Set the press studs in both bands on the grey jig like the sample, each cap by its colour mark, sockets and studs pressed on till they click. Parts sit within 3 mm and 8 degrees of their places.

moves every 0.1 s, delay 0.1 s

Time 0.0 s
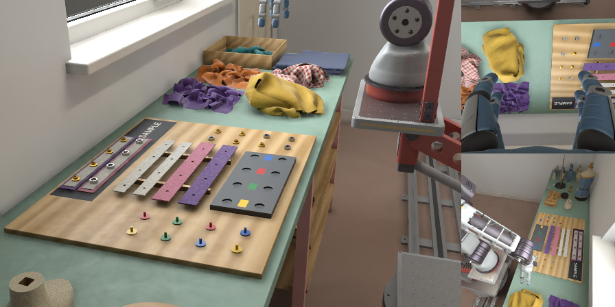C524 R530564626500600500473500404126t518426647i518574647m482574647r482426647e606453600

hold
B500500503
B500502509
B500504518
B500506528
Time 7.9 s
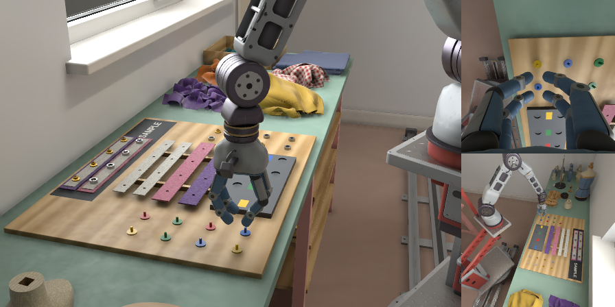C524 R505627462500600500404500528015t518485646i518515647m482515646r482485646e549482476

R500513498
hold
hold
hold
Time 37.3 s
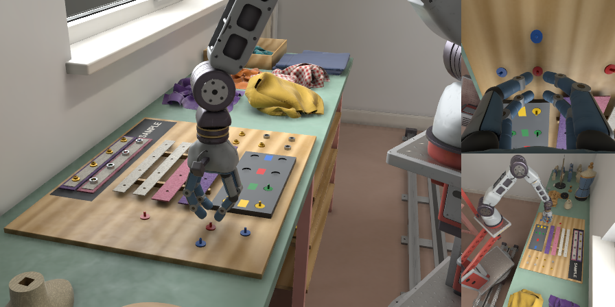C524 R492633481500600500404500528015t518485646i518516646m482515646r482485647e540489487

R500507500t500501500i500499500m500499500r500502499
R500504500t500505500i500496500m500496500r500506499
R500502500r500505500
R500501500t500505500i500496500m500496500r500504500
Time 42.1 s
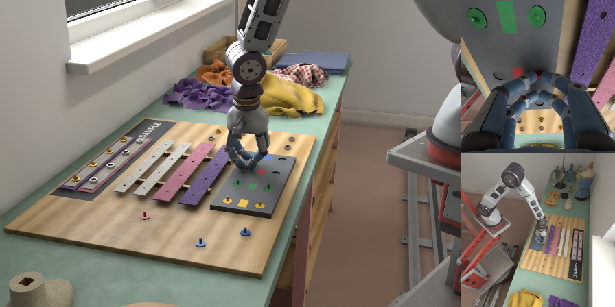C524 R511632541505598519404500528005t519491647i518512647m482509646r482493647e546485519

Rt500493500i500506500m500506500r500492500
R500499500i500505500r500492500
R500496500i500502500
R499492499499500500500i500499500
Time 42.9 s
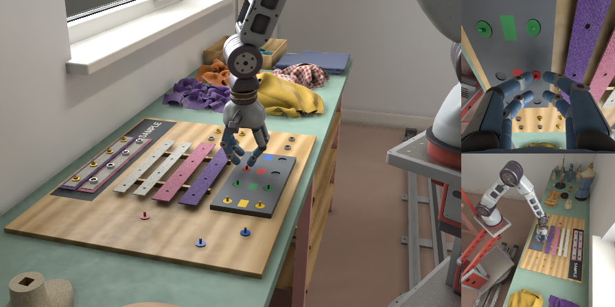C524 R505628535504599515404500528015t519484647i518515647m482515646r482485647e548483516

R468500470497500501500
R464500466497500501500
R463500464497500501500
R462500464497500501500
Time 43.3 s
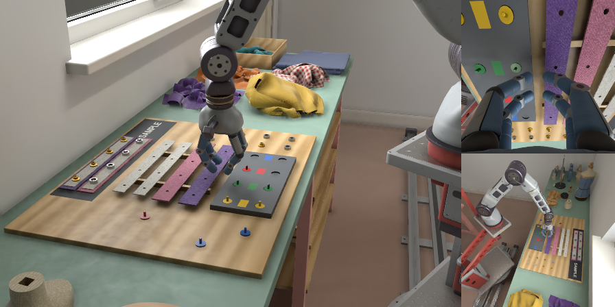C524 R491628522503599511404500528015t519484647i518515647m482515646r482485647e542487508

R462500464497500501500
R463500465497500501500
R463500465497500501500
R463500465497500501500
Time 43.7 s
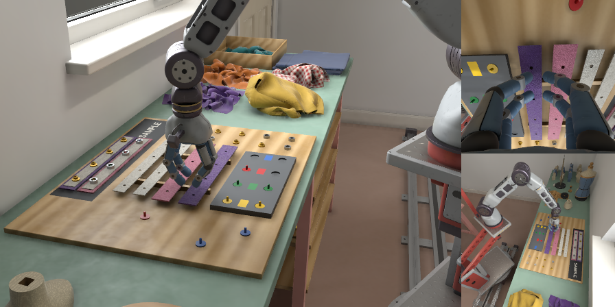C524 R473628504502600507404500528015t519484647i518515647m482515646r482485647e536494500

R465501466497500501500
R469501470497500501500
R474502475497500501500
R481504483497500501500
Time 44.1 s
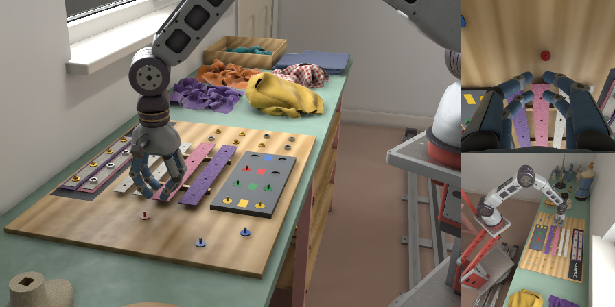C524 R460628492501600503404500528015t519484647i518515647m482515646r482485647e530502494

R489507491497500501500
R496507497498500501500
hold
hold
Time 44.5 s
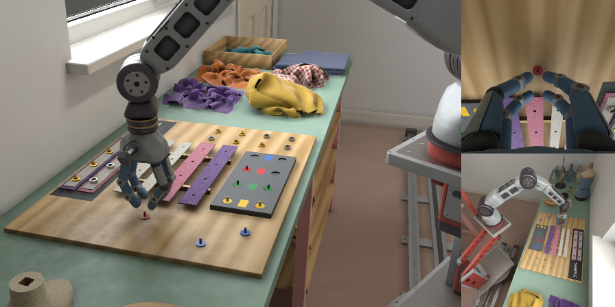C524 R458631490500600501404500528015t519484647i518515647m482515646r482485647e528505494

hold
R500506500
R500512500
R500512500
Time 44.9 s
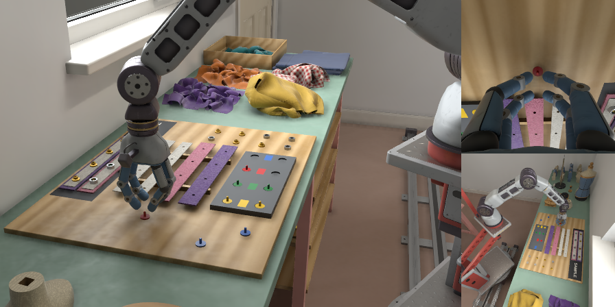C524 R458634490500600501404500528015t519484647i518515647m482515646r482485647e527506494

R500508500t500502500i500498500m500499500r500502500
R500505500t500506500i500495500m500496500r500505500
Ri500495500r500505500
Rt500506500i500494500m500495500r500505500
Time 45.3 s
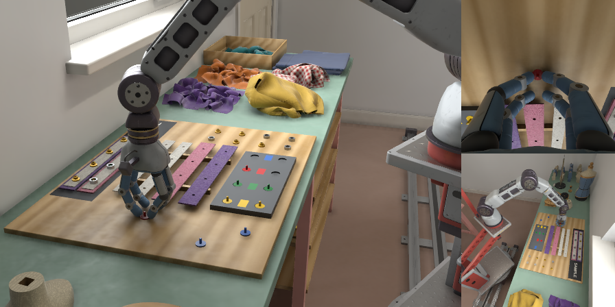C524 R458635490500600501404500528007t519489647i518512647m482513646r482488647e527508494

Rt500506500i500494500m500495500r500505500
Rt500501500i500497500m500495500r500505500
Ri500499499m500495500r500505500
Rt500503499i500496499m500498500r500502500
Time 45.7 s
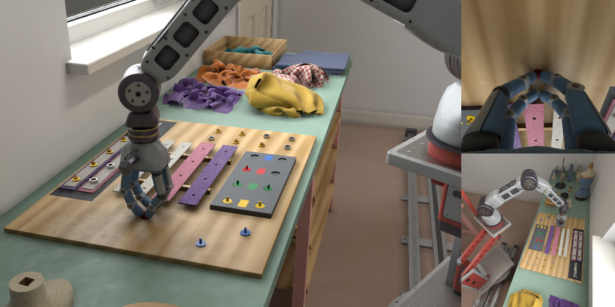C524 R458635490500600500404500528005t519490648i518511648m482508647r482493647e527507494

Rt500507498i500492497m500496498r500505498
Rr500505497
Ri500491497
hold
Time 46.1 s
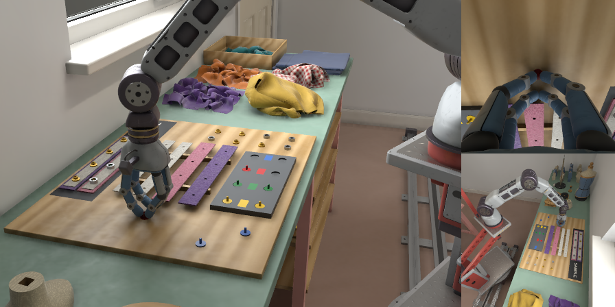C524 R458635490500600500404500528004t519491648i518511648m482507646r482494646e527507494

R500498500
R500494500
R500488500
R502484501502500500500
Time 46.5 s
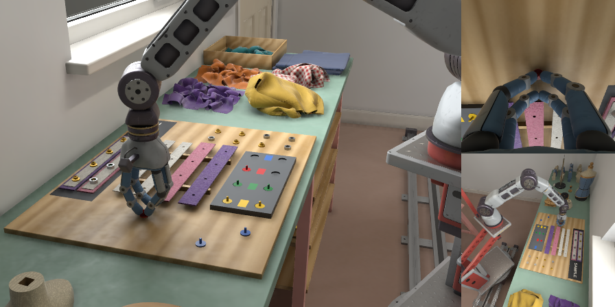C524 R458632490500600500404500528003t519492647i518511648m482507646r482494646e528506494

R511482507503500499500
R521483514502500499500
R532489522502500499500
R541497527503500499500
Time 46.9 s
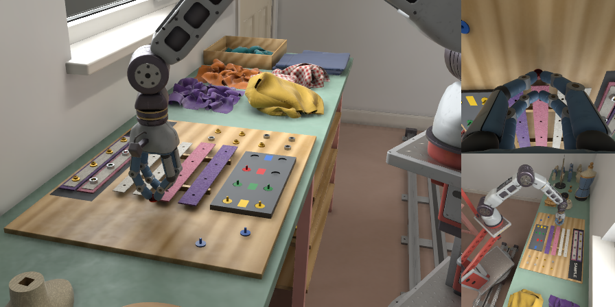C524 R469626498501600505404500528003t519492647i518511648m482507646r482494646e533497496

R544500529503500499500
R545500529502500499500
R545500529502500499500
R544500530503500499500
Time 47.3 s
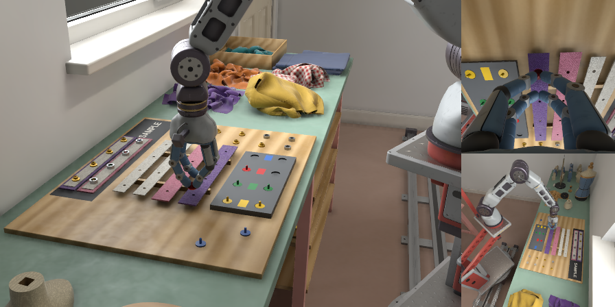C524 R487626509502600508404499528003t519492647i518511648m482507646r482494646e541487502

R544500530503500499500
R544500529503500499500
R544500529
R544500529502500498500
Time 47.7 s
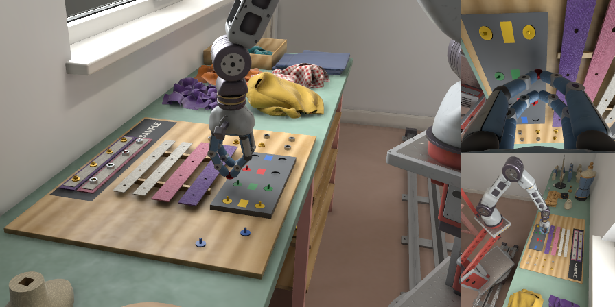C524 R506626522502599511404499527003t519492647i518511648m482507646r482494646e549480509

R542499529503501498500
R540500526503500499500
R534502522503500499500
R525505517503500499500
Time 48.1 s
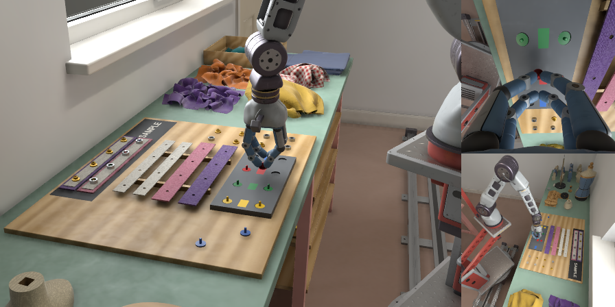C524 R523626534504599515404500528003t519492647i518511648m482507646r482494646e555477516

R514508510503500499500
R506509503502500499500
R502506500
hold
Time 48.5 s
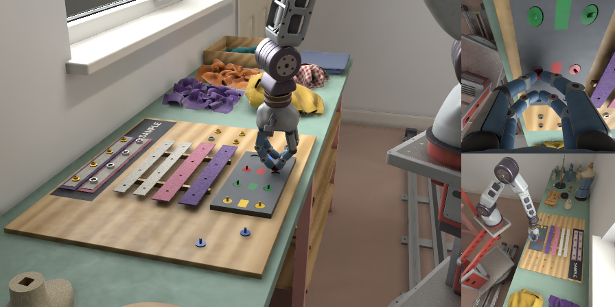C524 R527629537505598518404500528003t519492647i518511648m482507646r482494646e553478517

hold
hold
R500503500
R501505500
R501505500
